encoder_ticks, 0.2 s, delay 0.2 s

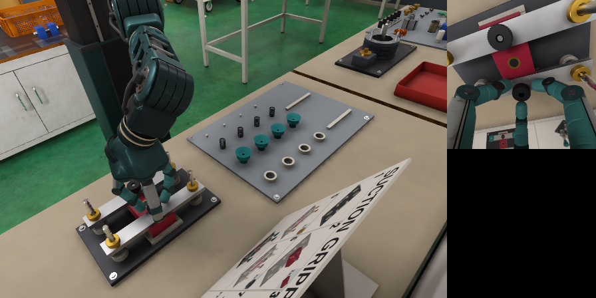R joints 29 30 60 -37 -100 -68, 449 -280 924, 9 -5 -99, 79 61 3, 35, tips 0 -26 153, 22 13 153, -22 13 152. Torso joints 835. Base. Camera 791 -424 1350, -53 53 -66, 74 67 -6
2377,2389,2730,1625,909,1273,35,0,-26,153,22,13,153,-22,13,152,835,0,0,2048

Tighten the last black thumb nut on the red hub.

2379,2251,2940,1625,1220,770,35,0,-25,153,22,12,153,-21,13,152,835,0,0,2048
